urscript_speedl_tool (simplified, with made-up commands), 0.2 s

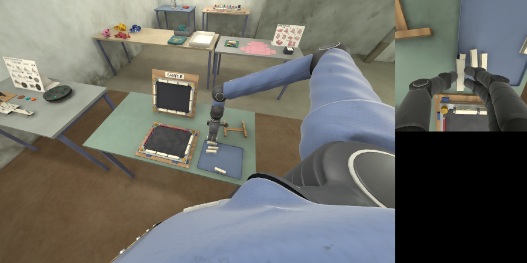R 105 783 544, -2 100 -3, -23 -3 -97, 12, tips 0 -19 176, 15 15 178, -15 16 177. Base. Camera 873, 0 80 60, 100 0 0

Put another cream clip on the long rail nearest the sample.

speedl(in_tool([-0.264, -0.057, 0.003, 0.03, 0.00, 0.06]), a=5)
rq_move(255)
set_thumb([0.000, 0.000, 0.000])
set_index([0.000, 0.000, 0.000])
set_middle([0.000, 0.000, 0.000])
set_base([0.000, 0.000, 0.00])
